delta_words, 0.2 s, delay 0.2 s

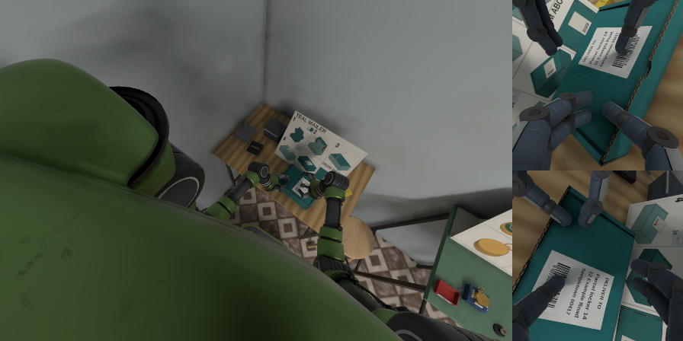R 250 861 324, -26 77 59, 26 -53 81, 75, tips 0 -46 145, 12 45 147, -12 46 147. L 162 880 336, 75 60 29, -21 62 -75, 11, tips 0 14 145, 12 -14 147, -12 -14 146. Base. Camera 974, 0 91 42, 100 0 0

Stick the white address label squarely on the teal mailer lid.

R right 18 up 10 away 40 tipaway 0 open 13t500487499i500500500m500500500 L down 3 tipaway 0 open 7t500507502i500499500m500500500 B500500500
